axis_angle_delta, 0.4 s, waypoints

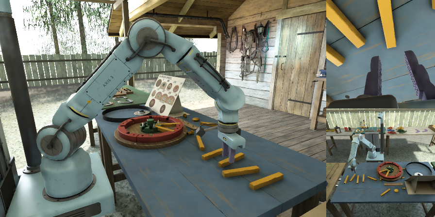R 563 -197 77, 0 0 -100, -25 -97 0, 33. Base. Camera 96 -670 413, 42 87 -25, 90 -44 -3

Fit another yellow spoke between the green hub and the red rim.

position: 2.7 -1.3 -5.0; rotation: -0.14 -0.11 -0.98 0.5
